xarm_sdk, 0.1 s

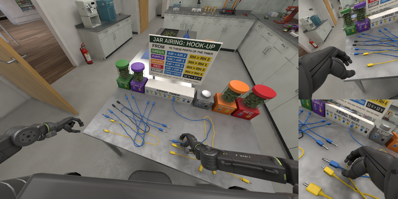R 334 -179 26, 7 37 -93, 98 -19 0, 21, tips 12 22 104, 20 56 105, 5 56 105, -8 34 55, -18 33 50. L 331 399 141, 4 -37 -93, -100 -9 -1, 21, tips 13 -22 105, 20 -56 106, 5 -56 105, -8 -34 56, -18 -33 50. Base. Head 4 50. Camera 128 6 655, 64 4 -77, 7 -100 0
right.set_servo_cartesian([334.1, -178.5, 26.0, 180.0, -22.0, 79.1])
right.set_gripper_position(225)
right.move_thumb(12.1, 22.4, 104.4)
right.move_index(19.8, 56.5, 105.4)
right.move_middle(5.2, 56.2, 105.2)
right.move_ring(-8.0, 34.0, 55.1)
right.move_little(-17.9, 32.7, 49.9)
left.set_servo_cartesian([331.0, 399.0, 140.9, -179.7, -22.0, -85.0])
left.set_gripper_position(220)
left.move_thumb(12.9, -22.3, 104.7)
left.move_index(19.6, -55.6, 105.6)
left.move_middle(5.3, -56.0, 105.4)
left.move_ring(-8.5, -33.7, 55.7)
left.move_little(-18.2, -32.6, 50.3)
base.move(0.0, 0.0, 0.0)
head.move(3.9, 50.0)

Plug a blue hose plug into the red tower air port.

right.set_servo_cartesian([333.7, -174.2, 13.6, 180.0, -21.9, 79.1])
right.set_gripper_position(326)
right.move_thumb(12.1, 16.4, 104.4)
right.move_index(19.8, 62.5, 105.4)
right.move_middle(5.2, 62.2, 105.2)
right.move_ring(-8.1, 34.1, 55.2)
right.move_little(-17.4, 33.5, 49.2)
left.set_servo_cartesian([331.0, 399.1, 140.8, -179.7, -22.0, -85.0])
left.set_gripper_position(224)
left.move_thumb(13.0, -22.1, 104.7)
left.move_index(19.6, -55.8, 105.7)
left.move_middle(5.2, -55.5, 105.2)
left.move_ring(-8.5, -33.9, 56.1)
left.move_little(-18.1, -32.6, 50.3)
